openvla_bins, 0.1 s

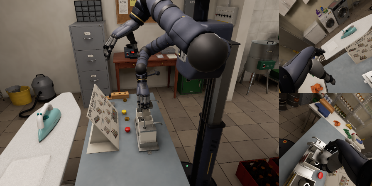R 39 70 1122, 2 89 46, 11 46 -88, 52, tips 15 13 124, 21 81 125, 4 80 126, -13 80 122, -27 76 109. L -65 -148 717, 2 89 46, 99 -7 9, 96, tips 15 12 123, 21 -106 124, 4 -106 125, -13 -107 122, -28 -104 102. Base. Camera 807, -2 -89 -46

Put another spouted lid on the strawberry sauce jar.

128 129 129 127 127 127 99 128 128 128 128 128 128 128 128 128 128 128 128 128 128 128 128 128 128 128 128 128 255 128 128 128 128 128 128 128 128 128 128 128 128 128 128 128 128 128 128
